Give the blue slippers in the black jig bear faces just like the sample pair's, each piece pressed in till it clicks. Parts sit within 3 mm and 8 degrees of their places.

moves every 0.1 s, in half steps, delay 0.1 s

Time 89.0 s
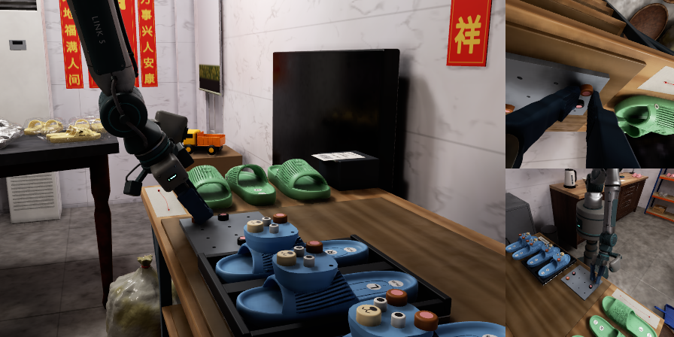C513 R476575479545581536464479591018e428436418

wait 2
R499484498
R499466496
R507442484
R517428467
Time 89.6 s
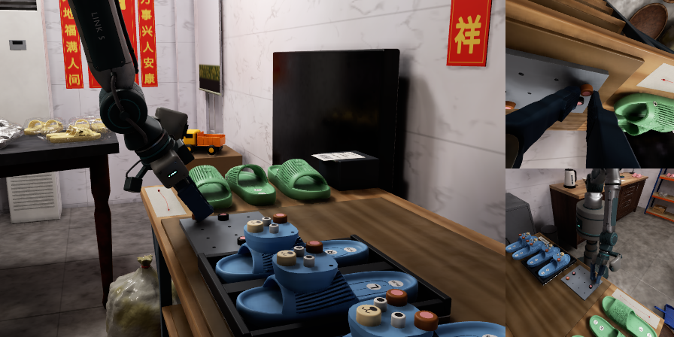C513 R476572480545581536464479591017e428434416

R531430447
R542440432
R550454420502500499500
R552462416
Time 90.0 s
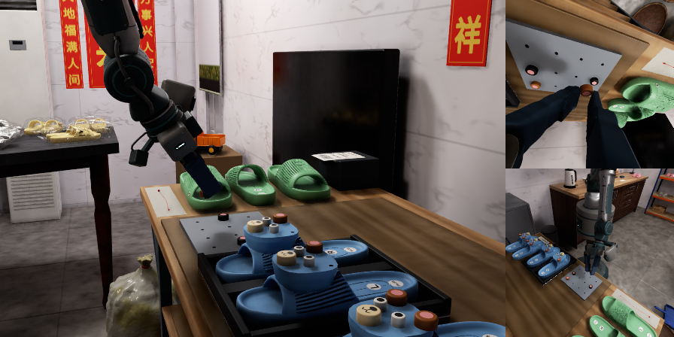C513 R482559470545581537464479591017e430422406

R552470413500500500500
R555474414
R555478414
R554482412
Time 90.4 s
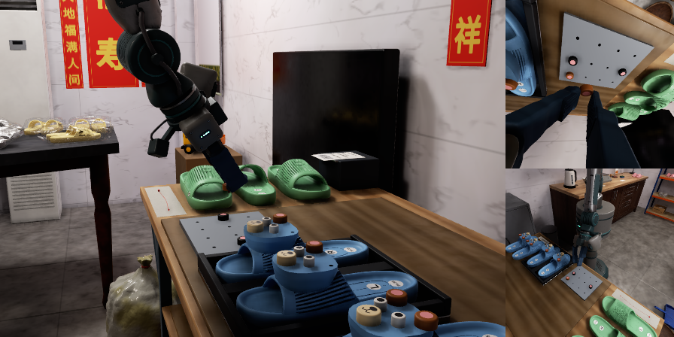C513 R494552453545581538464478591017e437414394

R555486411
R555490411
R552496416
R548500424502500499500
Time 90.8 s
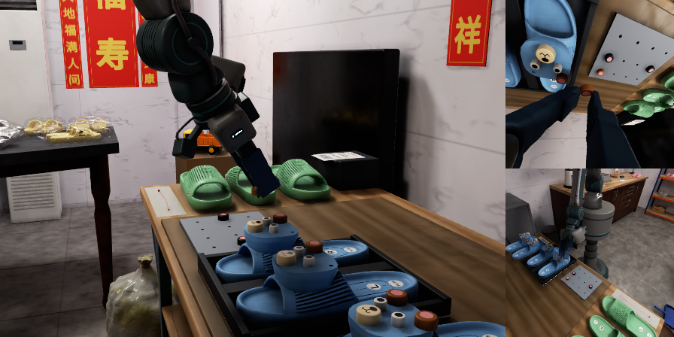C513 R505549435545581538464478591017e445411383

R539506438
R529512451
R517514470500502500500
R508512485
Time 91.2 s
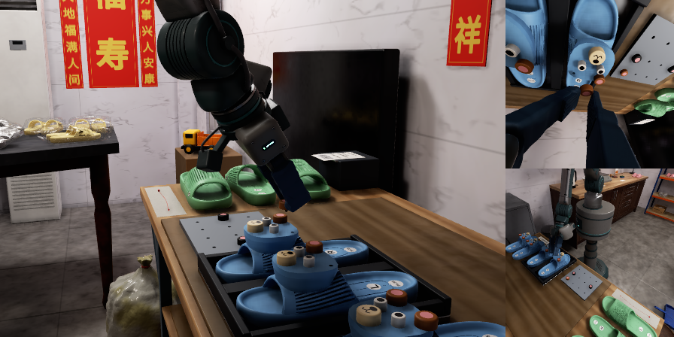C513 R514551421545581538464477590017e452412375

R502508493
hold
R497500497
hold
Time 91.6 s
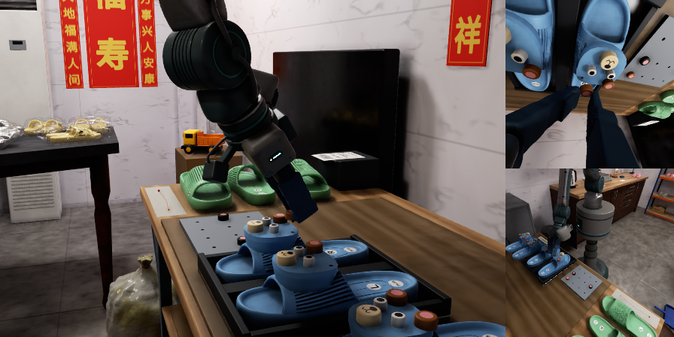C513 R515554419545581538464477591017e454413375

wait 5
R496502493
R495508485
R497510487
R498510494
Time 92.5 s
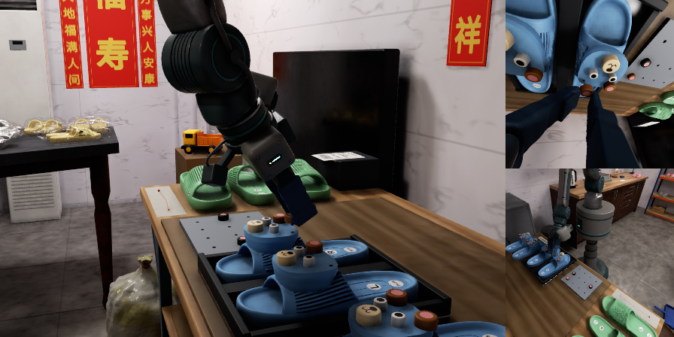C513 R515555418545581538464477591017e455414375

R499510498
R499508498
R499504498
hold
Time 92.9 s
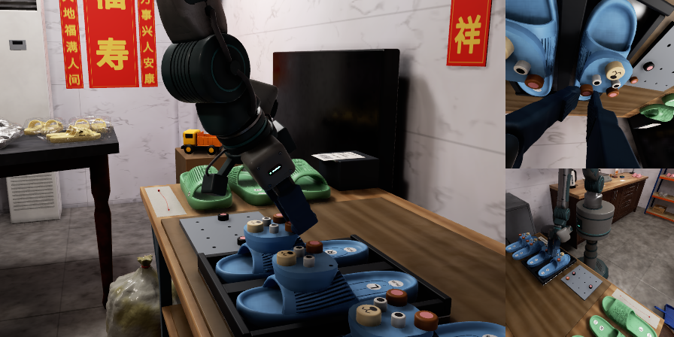C513 R515557418545581538464477591017e456416375

hold
R497512500
R500524500
R497526500
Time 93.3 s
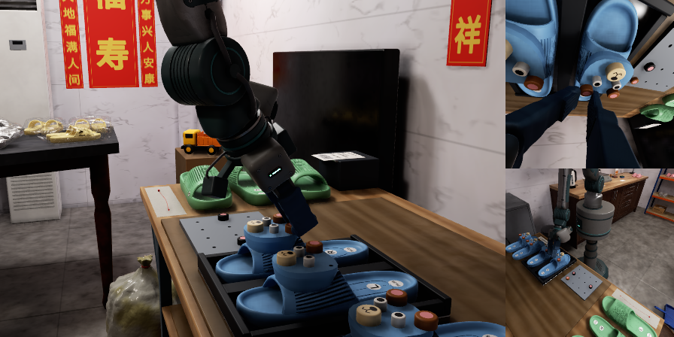C513 R515558418546580538464477591017e457416376

R498524501
hold
hold
R497508500
R497494500
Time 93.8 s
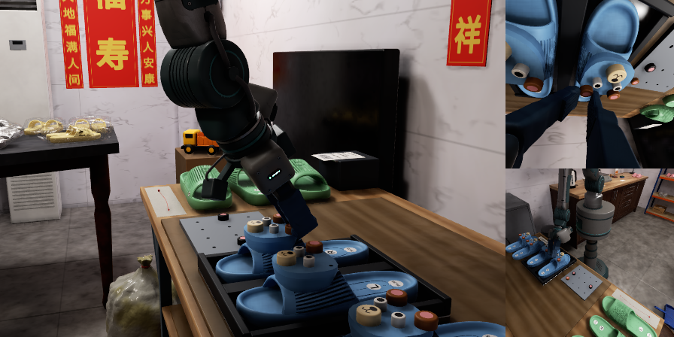C513 R515558417546580538464477591018e457417376

R497492500
R497492500500500500510
R496494498500500500504
hold
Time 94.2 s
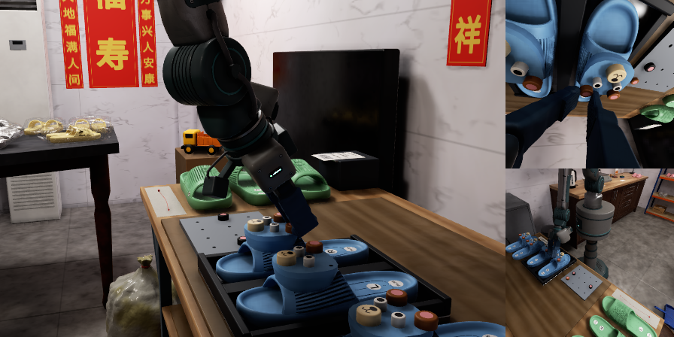C513 R515558418545581538464478591018e457416376

hold
hold
hold
R497484497
R497470503
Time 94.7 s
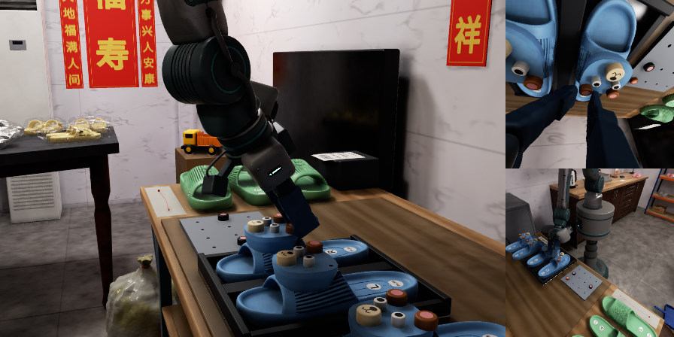C513 R515558418545581538464477591022e456416376

R491460529
R485462560500498500504
R482476584
R484494592499500498500
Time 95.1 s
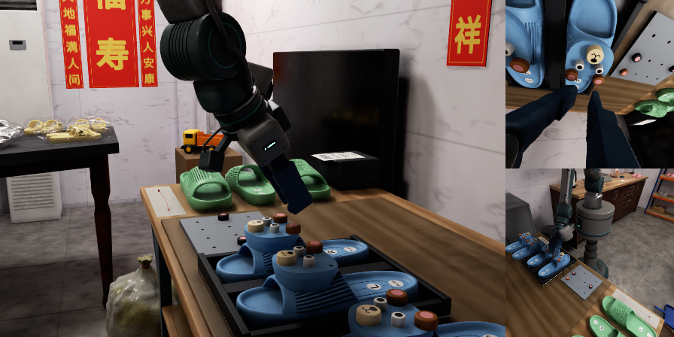C513 R513551426545581538464478591022e451412377

R483514594
R482528589
R483544578500500500500
R486554564
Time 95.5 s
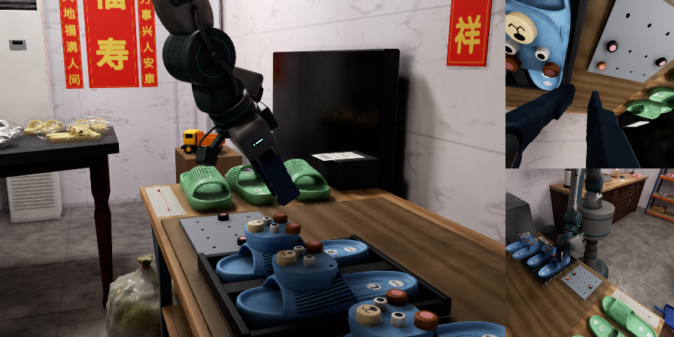C513 R510555445545581537464479591026e448417388

R490554543
R494546526
R496532511
R497520503
